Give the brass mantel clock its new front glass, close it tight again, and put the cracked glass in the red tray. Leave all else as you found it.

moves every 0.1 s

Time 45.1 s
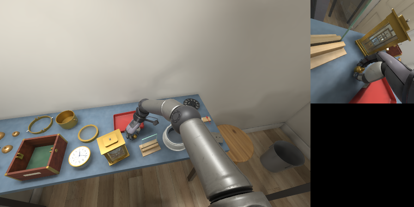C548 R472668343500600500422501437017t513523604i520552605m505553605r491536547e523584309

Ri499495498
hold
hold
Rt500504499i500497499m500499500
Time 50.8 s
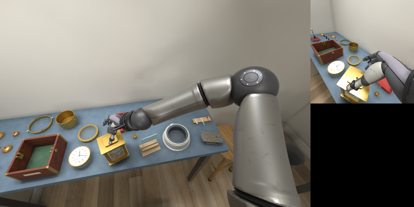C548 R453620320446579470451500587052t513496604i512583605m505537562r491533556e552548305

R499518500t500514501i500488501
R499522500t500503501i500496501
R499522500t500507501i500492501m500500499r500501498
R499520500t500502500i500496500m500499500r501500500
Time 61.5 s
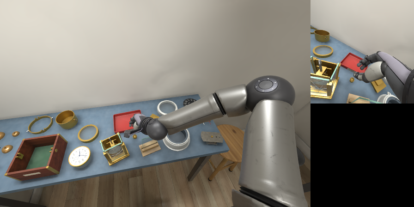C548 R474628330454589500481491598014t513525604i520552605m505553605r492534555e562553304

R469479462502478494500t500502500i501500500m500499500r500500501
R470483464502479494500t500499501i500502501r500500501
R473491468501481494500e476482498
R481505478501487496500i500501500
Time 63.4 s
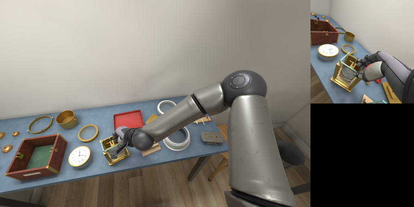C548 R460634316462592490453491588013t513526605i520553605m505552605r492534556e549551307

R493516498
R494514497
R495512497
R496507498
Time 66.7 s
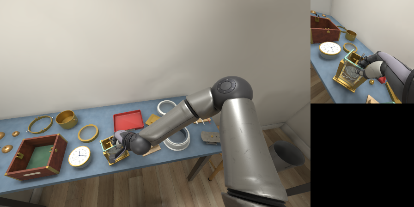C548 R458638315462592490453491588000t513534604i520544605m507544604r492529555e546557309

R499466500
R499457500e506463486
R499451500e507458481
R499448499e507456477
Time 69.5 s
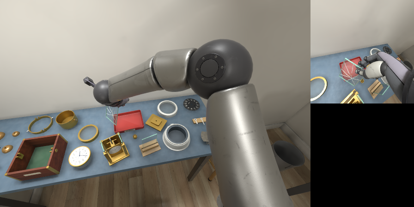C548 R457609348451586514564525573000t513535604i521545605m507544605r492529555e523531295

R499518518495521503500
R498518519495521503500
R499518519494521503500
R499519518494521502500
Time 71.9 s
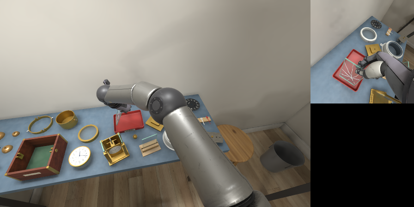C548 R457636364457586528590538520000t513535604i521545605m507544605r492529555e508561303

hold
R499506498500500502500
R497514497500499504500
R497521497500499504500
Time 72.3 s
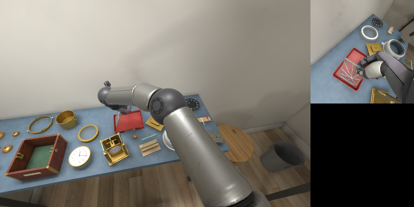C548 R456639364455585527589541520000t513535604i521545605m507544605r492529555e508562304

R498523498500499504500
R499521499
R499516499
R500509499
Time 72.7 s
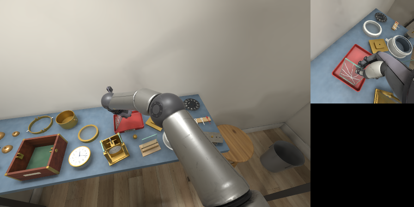C548 R455646364452584527588543521000t513535604i521545605m507544605r492529555e508566304

hold
R500500499
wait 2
R500500499t501513495i498494498m498494497r500499501
Rt499500500i500499500m500499500r500500501
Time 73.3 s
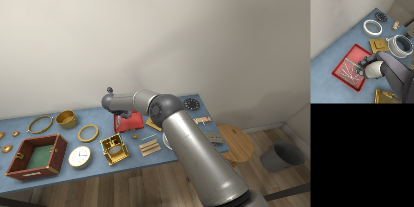C548 R455647364452584527588543521000t513534604i521545605m507545605r492529555e508567304

Rt500499500i500501500m500501500r500500499
Rt500498500i500503500m501503500r500501499
R503500500t500497499i500504499m501504499e499498500
R507503501t500492500i500508500m501508500r500501500
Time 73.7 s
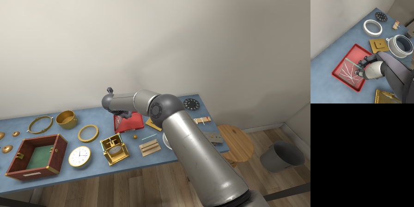C548 R456647364452584527588543521003t513532605i521547605m508547605r492529555e508567304

R511507502i500507500m499507500r500503501
R514510502m498505500r500503501
R515513502t499498500i499502500m498502500r500503501
R515515503r500502500
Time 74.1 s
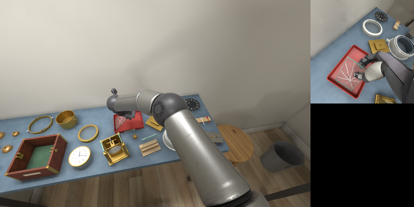C548 R460650365452584527588543521018t513524605i520555605m507555605r492532556e510567305

R514517502m499500500
R514518503
R512518502
R510518502
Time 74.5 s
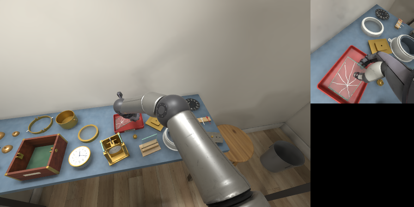C548 R465657366452584527588543521018t512524605i520555605m506555605r492533555e512570306

R508516501
R507515500
R507512501
R509510501
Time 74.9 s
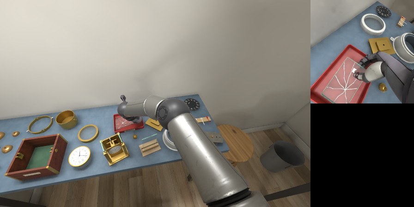C548 R468662367452584527588543521018t512524605i520555605m506555605r492533555e513574307

R509506502
R508501501
R505494500i500499500
R503490500
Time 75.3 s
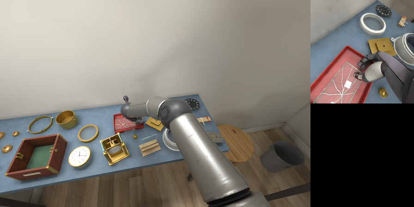C548 R471664367452584527588543521018t512524605i520555605m506555605r492533555e515574307

R501491500
R501495499
hold
hold
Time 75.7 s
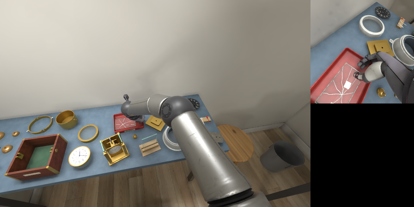C548 R471662367452584527588543521018t512524605i520554605m506555605r492533555e515572308

hold
R499486499t500493499i500507500m500507500
R500474499501499500500t500493499
R502464495502495499500t500494500
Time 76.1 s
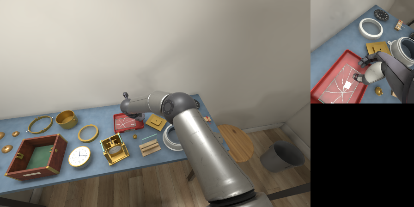C548 R471656367452583527588543522029t512519604i520560605m506561605r492533555e516569308

R505462490504489498500e511458497
R508469486505484497500e512458495
R511479484506481497500e511462493
R512486483506480496500
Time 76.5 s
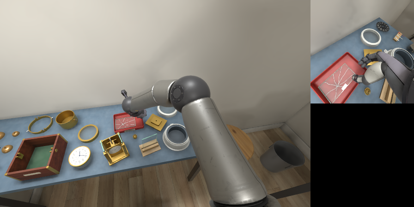C548 R474646363450583523583538541032t512517605i520561605m506562605r492533555e520555307

R512488483506479496500
R511488482507478496500
R511488482507478496500
R511488482507479496500
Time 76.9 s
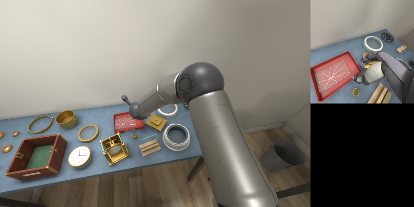C548 R478642357449584517570530565032t512517605i520561605m506562605r492533555e523544303

R511488482506479497500
R511489483506479497500
R511489483507479496500
R511488483507479496500
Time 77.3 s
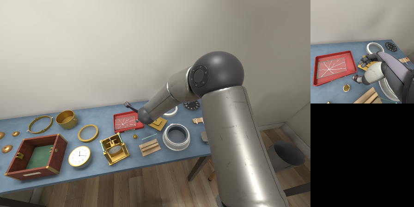C548 R482638351449585510552521583032t512517605i520561605m506562605r492533555e527537300

R510488482507478496500
R510488483507478496500
R510488483507478497500
R510489483507479497500
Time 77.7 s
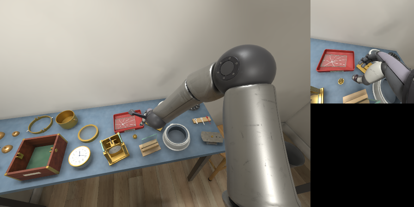C548 R486634345451587504529512595032t512517605i520561605m506562605r492533555e538534299

R510489482507479496500
R510489482507479496500
R510488483507478496500
R511488483506478496500
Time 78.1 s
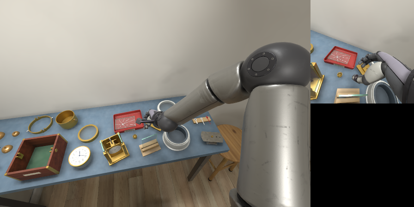C548 R490630338455589499503502600032t512517605i520561605m506562605r492533555e548532297

R511488483506478496500
R510488482506479496500
R509489482507479497500
R509496483507480497500
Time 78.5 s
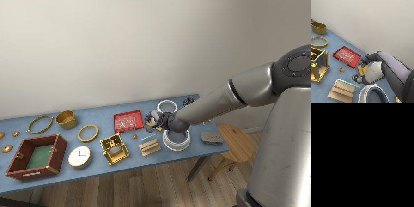C548 R493627333459591496480496598032t512517605i520561605m506562605r492533555e559530293

R508504485506482497500
R506514490503488498500
R502520495501494499500
R500517499
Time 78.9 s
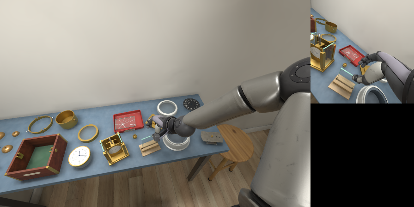C548 R496632329462592494463491593032t512517605i520561605m506562605r492533555e565535293

hold
hold
hold
hold
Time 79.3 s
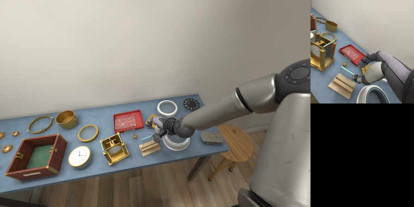C548 R496633329462592494463491593032t512517605i520561605m506562605r492533555e566537294

R499499499
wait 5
R498500500
hold
hold
hold
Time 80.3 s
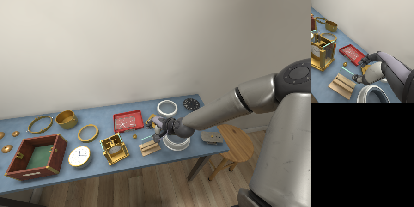C548 R496633329462592494463491593032t512517605i520561605m506562605r492533555e566537295

R499506499501500500500t500505500i500496500m500497500
R499512498502500501500t500506500m500496500
R500518498t500506500i500496500m500496500
R500520499502500501500t500505500i500496500m500496500
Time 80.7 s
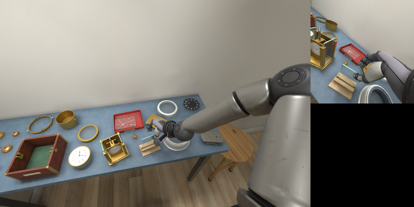C548 R496637329461592495463490592022t512523605i520557605m506558605r492533555e566541297

R500518499t500504500i500496500m500496500
R499514499t500504500i500495500m500496500
R499508499t500504500i500495500m500496500
Rt500505500i500495500m500496500
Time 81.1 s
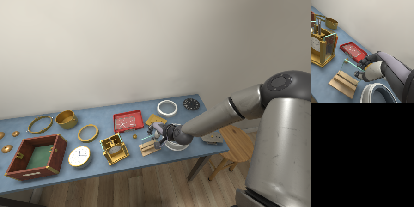C548 R496642329461592496463489592012t512528605i520551605m506553605r492533555e567546299

Rt500505500i500495500m500496500
Rt500505500i500495500m500496500
Rt500505500i500495500m500496500
Rt500505500i500495500m500496500
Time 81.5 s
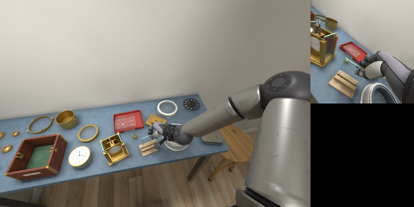C548 R496642329461592496463489592002t513533605i520546606m506548605r492533555e567547299

Rt500501500i500499500m500495501
Rt500500499m500495500
Rt500508498i499495499m499499499
Rt502518494i498491497m499496497r500501498
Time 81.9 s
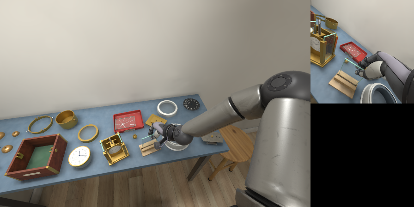C548 R496642329461592496463489592000t512533605i520545606m505546606r492534555e567547299

Rt503526488i497487494m499491494r500500497
Rt503527487i496485493m499489493
Rr500500498
Rr500499499
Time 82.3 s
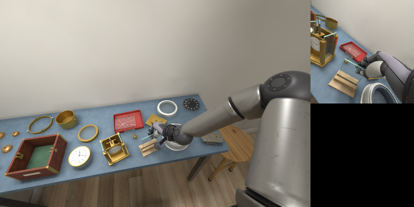C548 R496642329461592496464489592000t512535605i521544606m504546605r492534552e567547299

Rr500497500
hold
Rr500498501
Rr500498502
hold
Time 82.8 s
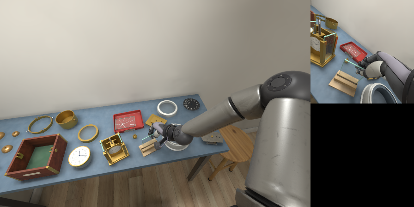C548 R496642329461592496463489592000t512535605i521544606m504546605r492529554e567547299

Rr500498502
hold
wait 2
R499490499
R499479499
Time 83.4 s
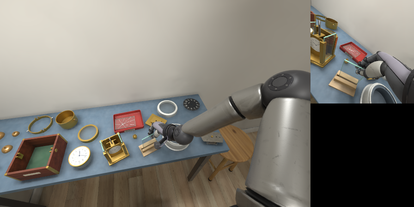C548 R496642329461592496464489592000t512535605i521544606m504546605r492528555e567546299

R497464498
R494453497
R488447495499499500500
R482446492
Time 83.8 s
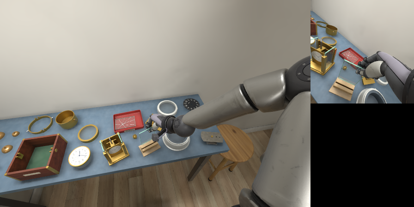C548 R493625328461592495463489592000t512535605i521544606m504546605r492528555e565533292

R475449489
R470452487499500501500
R466455485
R464456484499500501500
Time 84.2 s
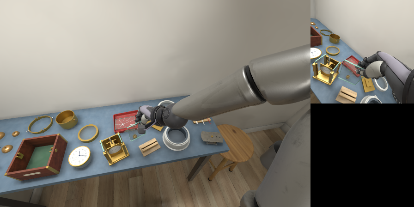C548 R483608323460592494463490592000t511535605i521544606m504546605r492528555e556518280

R461459483498499501500
R459464482
R455477480498499501500
R453492479
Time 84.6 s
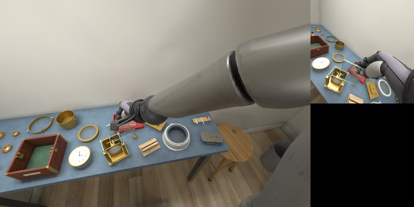C548 R469597317459591492462491592000t511535605i521544606m504546605r492528555e543510269

R462514483499500501500
R475531490499500501500e479515531
R488536496e491519539
R496530499e496518533
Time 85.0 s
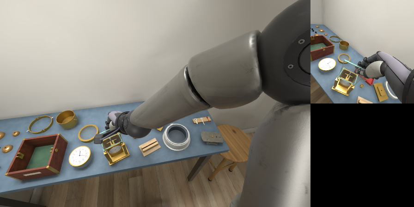C548 R460607314459591491462492592000t511535605i521544606m504546605r492528555e533513275

R499518499e498512519
Re500506509
hold
hold
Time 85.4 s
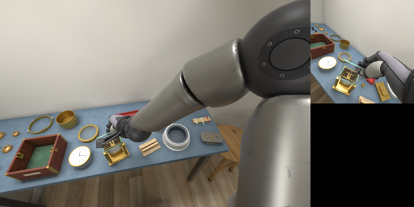C548 R460610313459591491462492592000t511535605i521544606m504546605r492528555e533516280

hold
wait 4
R499502502499501500500
R499504504498501501500
R498506505497502501500
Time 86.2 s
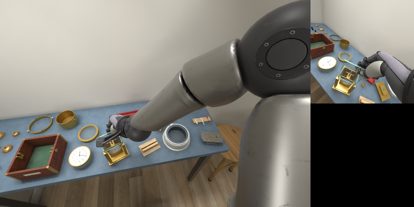C548 R460610314458590490463493593000t511535605i521544606m504546605r492528555e533516281

R498506505497502501500
R498505503
R499503501499501500500
hold
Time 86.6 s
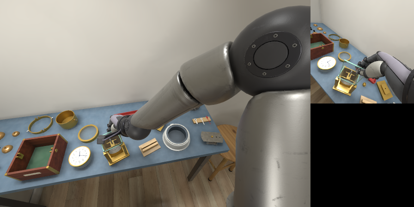C548 R459612315457590488465495593000t511535605i521544606m504546605r492528555e532518283

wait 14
R499500499
hold
R499501499
R500502499
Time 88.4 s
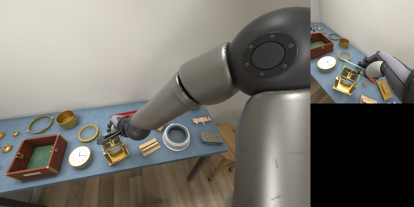C548 R459613315457590488465495594000t511535605i521544606m504546605r492528555e532518284

R501502500
hold
R501501500
R500502500
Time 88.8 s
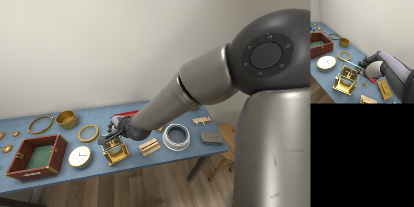C548 R460614315457590488465495594000t511535605i521544606m504546605r492528555e532519284

R500503499
R499503499
R499502499
hold
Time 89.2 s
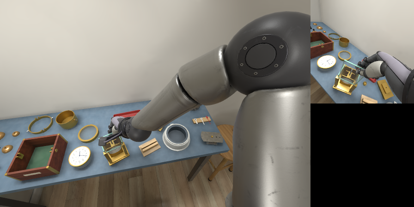C548 R460615315457590488465495594000t511535605i521544606m504546605r492528555e532520285

hold
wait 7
R498508498501499498500
R496517498501499496500
R495525497502500496500
